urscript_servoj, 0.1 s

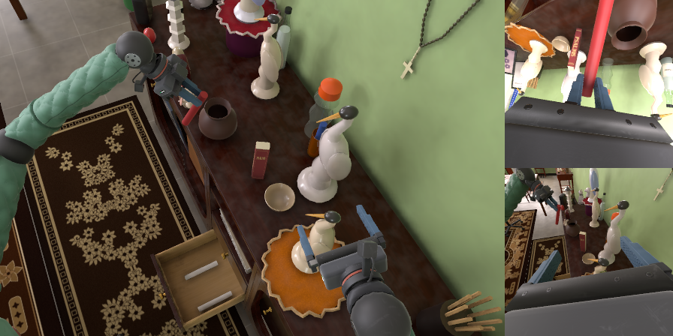R joints 99 93 -49 128 -73 61 1, 524 -436 1233, 81 45 -37, 55 -80 24, 110. L joints 83 25 -50 91 95 -84 -15, 830 -30 1074, 13 -69 -71, 98 19 0, 21. Torso joints 414. Camera 201 -327 1937, 48 9 -87, 31 -95 7
servoj([1.7221, 1.6290, -0.8477, 2.2290, -1.2761, 1.0734, 0.0116]) # right
rq_move(0) # right
servoj([1.4465, 0.4448, -0.8663, 1.5947, 1.6658, -1.4632, -0.2558]) # left
rq_move(207) # left
set_torso([0.414])

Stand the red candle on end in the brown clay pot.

servoj([1.4282, 0.4389, -0.8442, 1.5807, 1.6428, -1.4042, -0.2526]) # left
rq_move(255) # left
